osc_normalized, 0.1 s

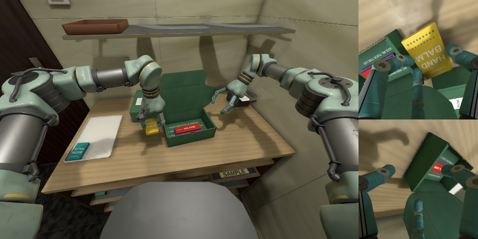R 614 -219 129, -16 49 -86, -25 82 51, 86, tips 0 -51 146, 44 26 146, -44 25 146. L 504 105 124, 0 0 -100, -28 96 0, 43, tips 0 57 146, 13 -9 145, -13 -9 145. Base. Head 0 43. Camera 110 0 518, 73 0 -69, 0 -100 0

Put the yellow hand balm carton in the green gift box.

[0.000, 0.000, 0.000, 0.000, 0.000, 0.000, -0.21, 0.000, 0.000, 0.000, 0.000, 0.000, 0.000, 0.000, 0.000, 0.000, 0.058, -0.162, -0.001, 0.004, 0.002, -0.007, 0.61, 0.000, 0.000, 0.000, 0.000, 0.000, 0.000, 0.000, 0.000, 0.000, 0.000, 0.000, 0.000, 0.000, 0.000]
